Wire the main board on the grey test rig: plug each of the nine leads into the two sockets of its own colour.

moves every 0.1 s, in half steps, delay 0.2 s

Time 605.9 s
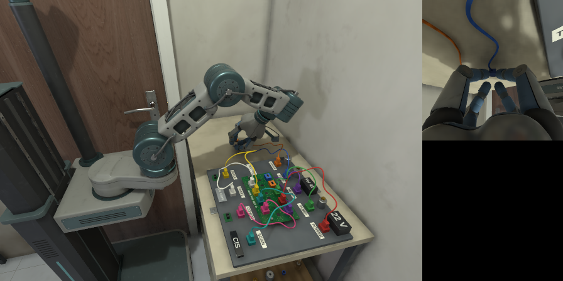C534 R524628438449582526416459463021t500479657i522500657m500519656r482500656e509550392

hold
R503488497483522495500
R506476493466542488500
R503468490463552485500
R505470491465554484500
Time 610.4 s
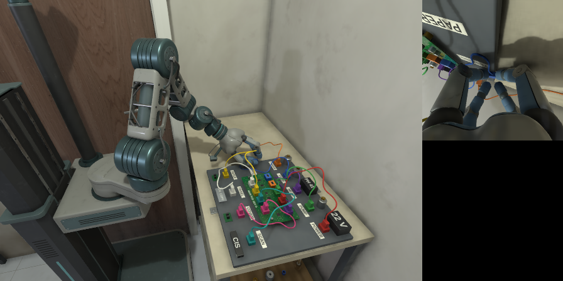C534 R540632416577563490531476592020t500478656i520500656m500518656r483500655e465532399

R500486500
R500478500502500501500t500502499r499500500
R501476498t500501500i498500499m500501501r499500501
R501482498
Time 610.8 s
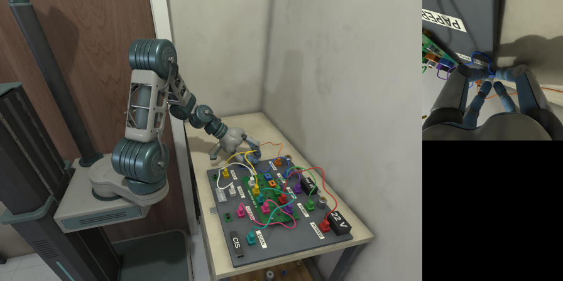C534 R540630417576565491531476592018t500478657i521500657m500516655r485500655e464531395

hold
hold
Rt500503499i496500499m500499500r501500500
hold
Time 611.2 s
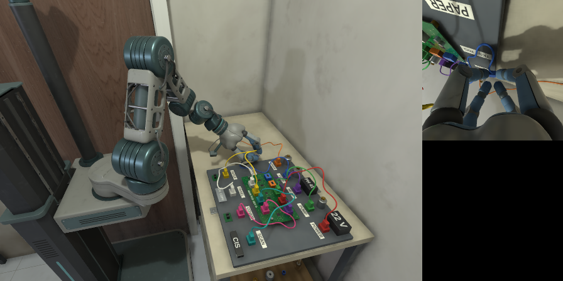C534 R540627416576565491531476592020t500478657i521500657m500517656r484500656e463530393

Ri495500498m500498499r502500499
Rt500505498i492500496m500496498r504500498
Rm500495498r504500498
Ri492501496m500496498r504500498
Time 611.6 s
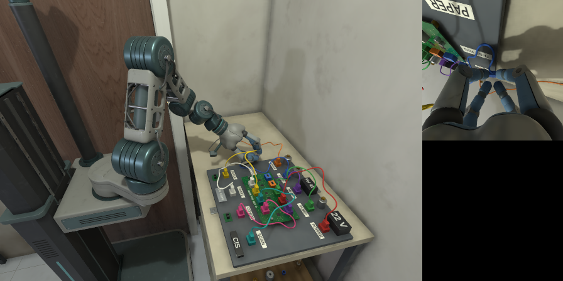C534 R540627416576565491531476592018t500478657i521500657m500515655r485500655e463530393

Rt500505498
hold
hold
R504480499505502512500
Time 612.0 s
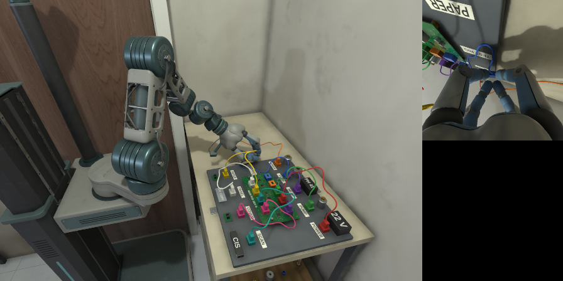C534 R540627416576565491531476592014t500479657i520500656m500512654r488500654e463530393

R507458496508504523500
R513436489514508523500i492501496m500498499r502500499
R517426484520512516500i493501497m500499500r501500500
R520412479525520513500t500506498i491501496m500497499r503500499
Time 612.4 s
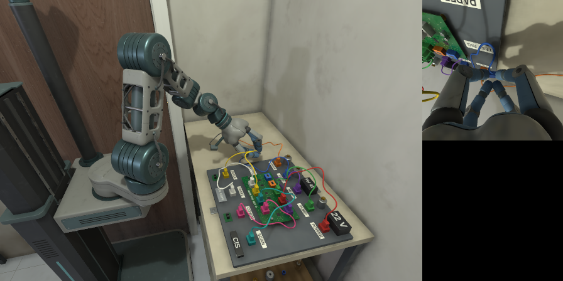C534 R541620415567574493537475589014t500479657i520500656m500512654r488500654e462526383

R523406471532526513500t500505498i493501497m500499500r501500500
R525414461540540511500t500506498i492501497m500498499r502500499
R525432453547552511500t500507497i490501495m500497498r503500498
R522452450551560510500t500508496i488501494m500494497r505500497
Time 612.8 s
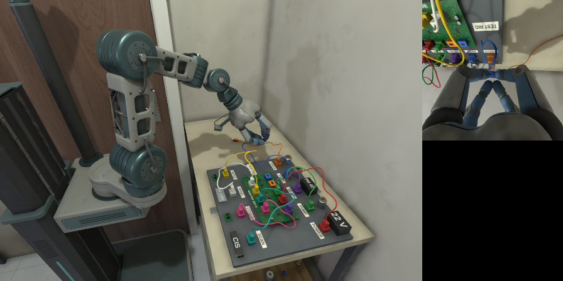C534 R545601410559581498556460572014t500479657i520500656m500512654r488500654e456523370

R520466450552562508500t500509496i485501493m500493496r507500496
R518472449550564508500t500510495i484501492m500491495r508500495
R518474451547566509500t500511495i482501491m500490494r510500494
R515476454547566511500i482501491
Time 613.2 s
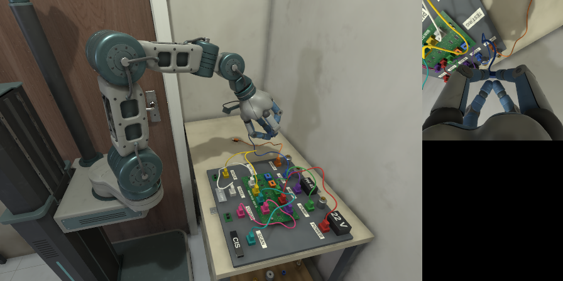C534 R550593399553585504582447522011t500480656i520500656m500510653r490500653e454523364

R515478454546566513500i483501491r509500495
R510480457544566512500i483501491m500491495
R506486462542568512500i483502491
R494498476541570509500i483502491
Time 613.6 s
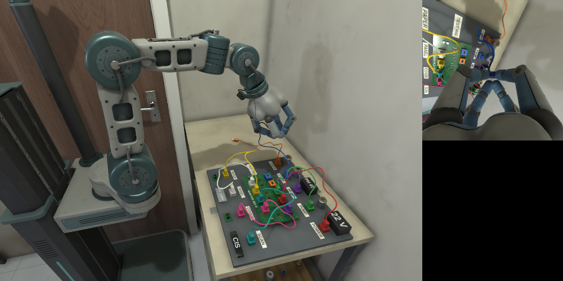C534 R553588389547588508581460458011t500480656i519500656m500510653r490500653e454523361

R483510487539572509500i483502491
R476516496539572509500i483502491e485500487
R474518497537572508500i483502491e485500487
R474520497537572510500i483502491
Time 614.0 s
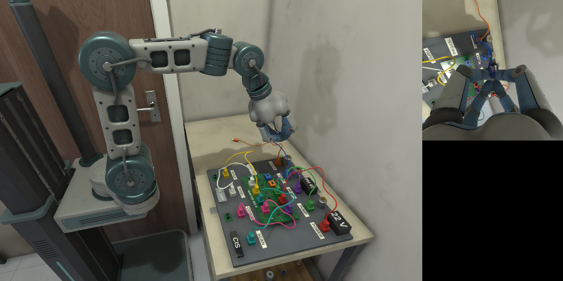C534 R550589387546589509555480419011t500480656i519500656m500510653r490500653e452523359

R475518501537572510500i483502491
R476520504537574510500i483502491
R476524504535574510500i483502491
R476550504530568510500i483502491
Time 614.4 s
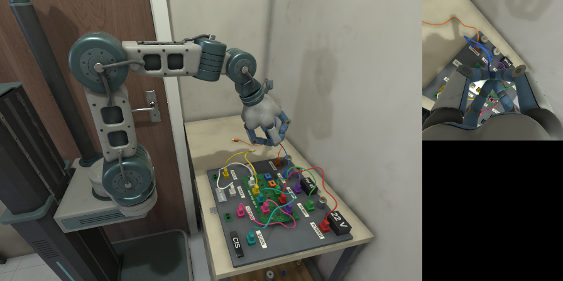C534 R544594386543590509498510401011t500480656i519500656m500510653r490500653e449523358

R478578504525560513500i483502491
R483594502519546516500i483502491
R489596503513534514500i483502491
R491584502508524510500
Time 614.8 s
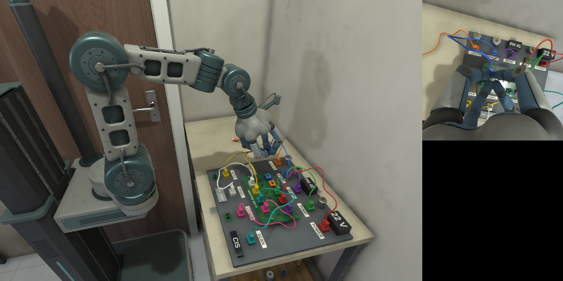C534 R540608387538592507462523410011t500480656i519500656m500510653r490500653e451523359

R491566502506518508500
R494538500
Rt500508497i489500495m500496498r504500498
R501500498500500500500t500504499i494500498m500501501r499500501
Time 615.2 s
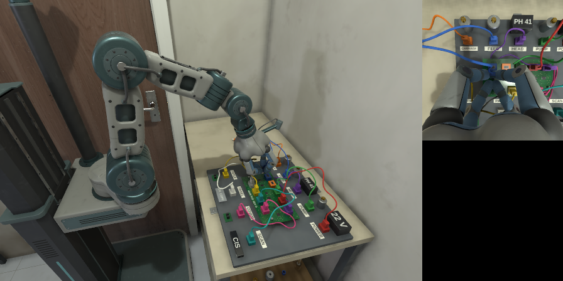C534 R538622387534594506448524418011t500480656i519500656m500510653r490500653e458524362

hold
Rt500505498i493500497
R500500500t500506498r502500500
hold
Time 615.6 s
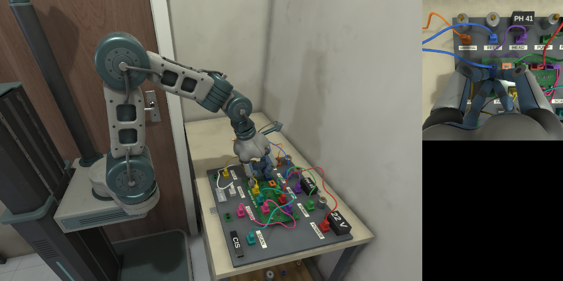C534 R538622387534594506448524418013t500479657i521500657m500512654r488500654e458524362

hold
R512504501i491500497m500498499r502500499
R524506504499498502500
R526508505499496502500
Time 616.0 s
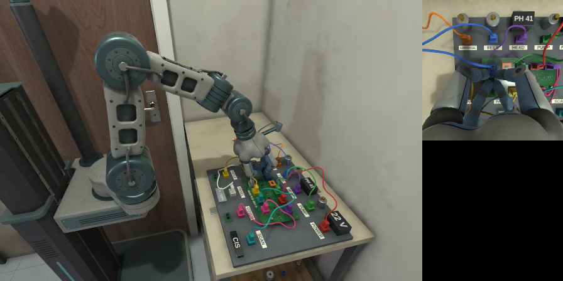C534 R540623387533594506448524418013t500480657i521500657m500512654r489500655e459524363

R522508504
R514508502
R508508502
R502508501
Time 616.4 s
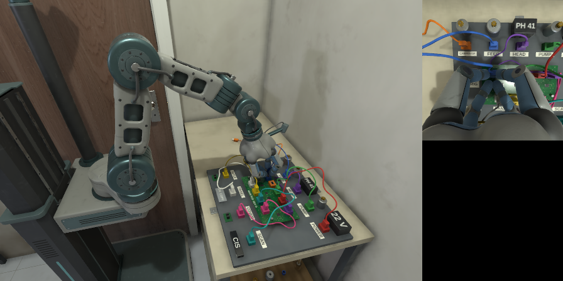C534 R544624388533594507450523417013t500480657i521500658m500512654r489500654e464525364

R500506500
R500508500
R498508499t500508497i489500495m500495498r504500498
R499510498t500509496i487500494m500493497r506500497
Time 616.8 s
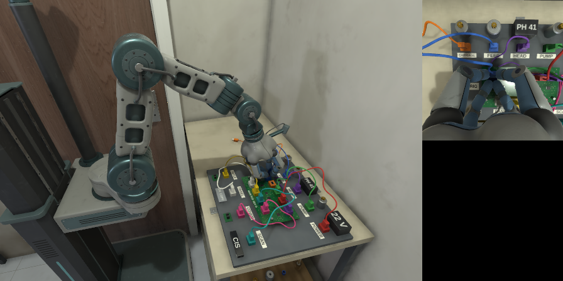C534 R544625388533594507450524417013t500480657i521500658m500512654r489500654e465525365

R499510498t500510496i485500493m500492496r508500496
R497510497501500502500t500511495i483500492m500491495r509500495
Rt500513494i481500490m500489493r511500493
Ri480500490m500488493r512500493
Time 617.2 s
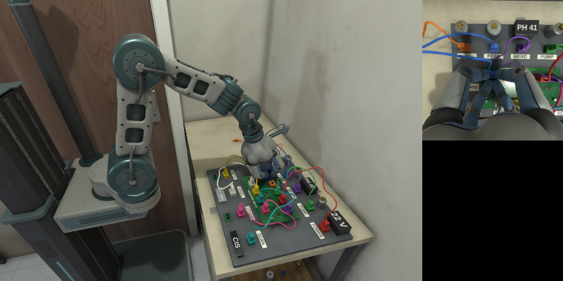C534 R544626388533594508450524417011t500480657i520500657m500510654r490500654e465525365

hold
hold
hold
R494506498499502502500t500515493i478500488m500486492r514500492
